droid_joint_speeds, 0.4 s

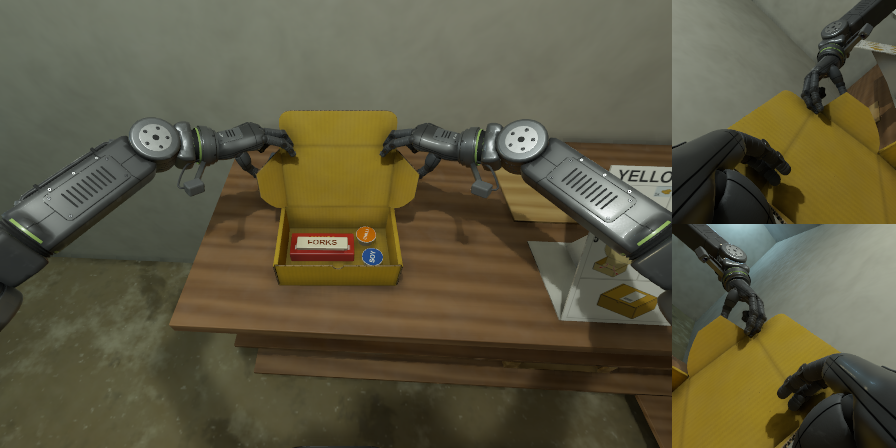R joints 58 48 -59 88 118 -36 -55, 604 -123 1026, 29 48 -83, 37 74 56, 60, tips 11 3 104, 20 76 105, 5 74 105, -8 34 55, -18 33 50. L joints 58 46 -59 87 117 -37 -55, 606 114 1026, 28 -48 -83, -35 75 -56, 59, tips 11 -3 104, 20 -75 105, 6 -74 105, -8 -34 55, -18 -32 50. Torso joints 754. Base. Head 0 50. Camera 131 0 1419, 64 0 -77, 0 -100 0

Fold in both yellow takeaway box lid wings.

[-0.61, -0.07, 0.43, 0.22, 0.36, 0.63, -0.01, 0.25, 0.004, -0.001, -0.001, 0.000, 0.000, 0.000, 0.001, 0.004, 0.002, 0.000, 0.000, 0.000, 0.000, 0.000, 0.000, -0.59, -0.07, 0.42, 0.21, 0.35, 0.59, 0.02, 0.26, 0.003, 0.001, 0.000, 0.000, 0.000, 0.000, -0.001, -0.001, 0.000, 0.000, 0.000, 0.000, 0.000, 0.000, 0.000, 0.000, 0.000, 0.000, 0.000, 0.00, 0.00]
